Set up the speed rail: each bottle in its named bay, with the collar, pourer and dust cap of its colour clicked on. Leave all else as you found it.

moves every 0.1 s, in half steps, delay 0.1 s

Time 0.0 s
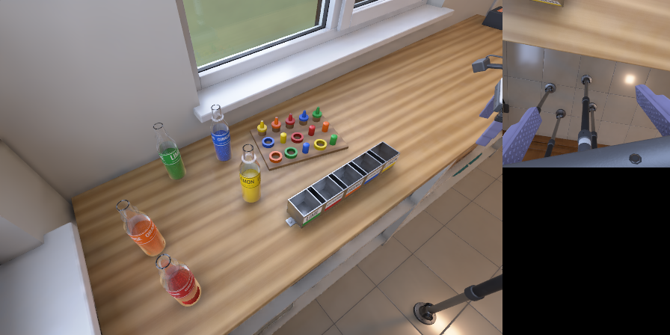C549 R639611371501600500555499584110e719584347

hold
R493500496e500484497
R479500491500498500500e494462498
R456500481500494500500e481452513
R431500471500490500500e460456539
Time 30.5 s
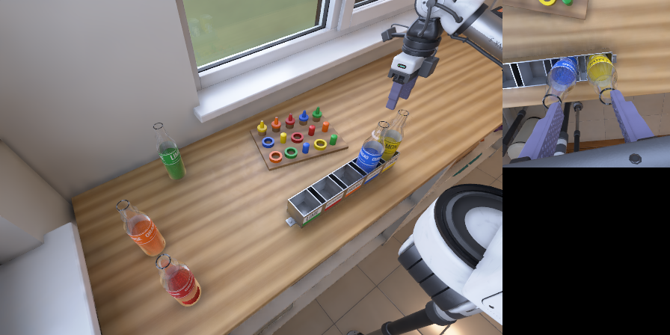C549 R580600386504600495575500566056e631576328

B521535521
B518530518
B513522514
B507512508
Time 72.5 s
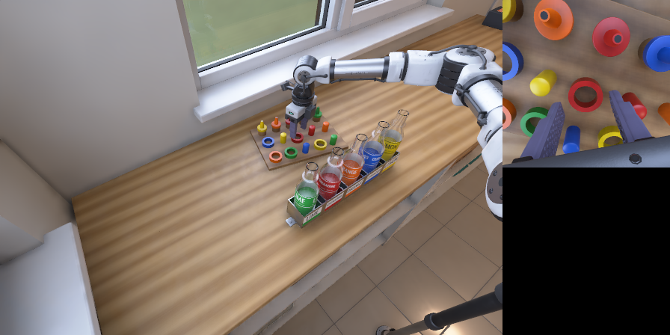C549 R532654420500600500568500573053e612579384

R500530500501500498460
R501516498501500498460
R498508499500500500460
R500502500
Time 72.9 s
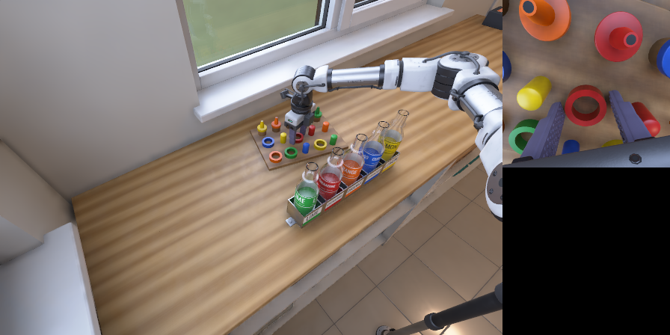C549 R532659420501600500568500573052e612581384

hold
R500500500500500500490
R500500500500500500490
R500500500500500500490
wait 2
R500484500
R500464500
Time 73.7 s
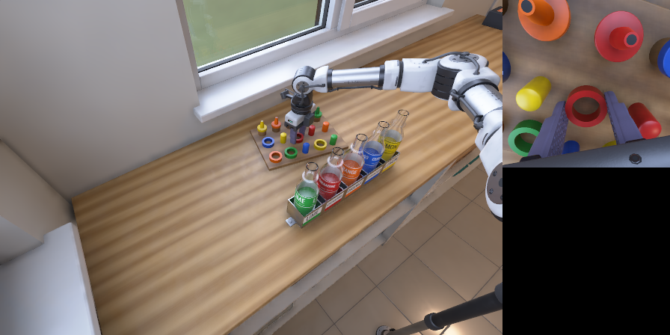C549 R532659420500600500568500573043e612581384

R500432497
R501412490
R504410464500502500500
R510424435e536464491
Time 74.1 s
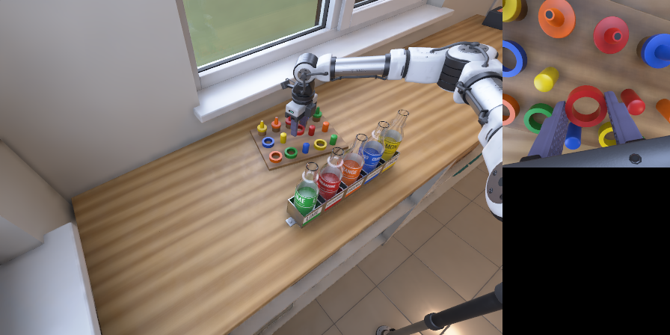C549 R532644419500600500568499573043e615572384

R512434417
R513438409497502500500
R512438404
R511440402499502502500
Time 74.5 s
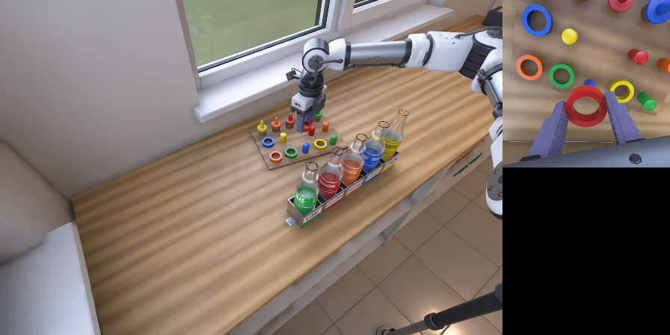C549 R535630401500600500569500572043e623565381

R512440404500502500500
R511440405498504499500
R511440405
R511440405497502500500
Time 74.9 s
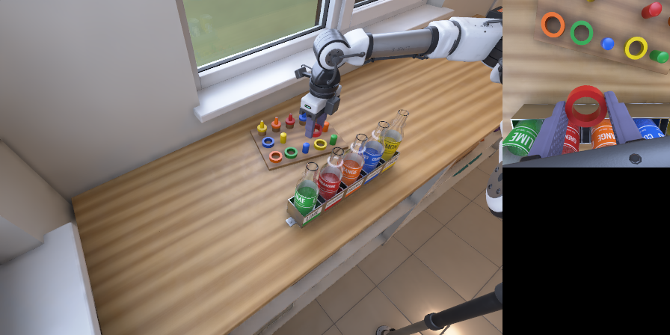C549 R537618382500600501571499571043e627557378

R513440407
R510444412497502500500
R508458431
R504472454
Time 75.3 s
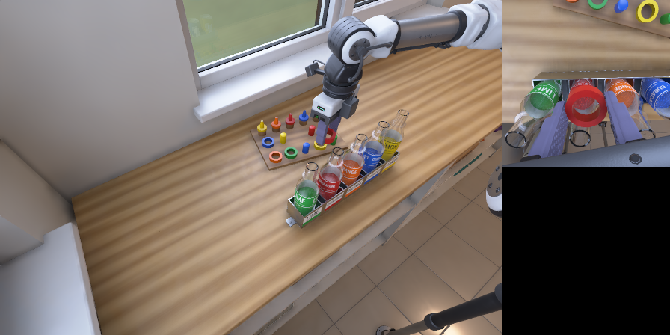C549 R539606363500600501571500570043e628551376

R502486478
hold
R500500500500500500500
hold
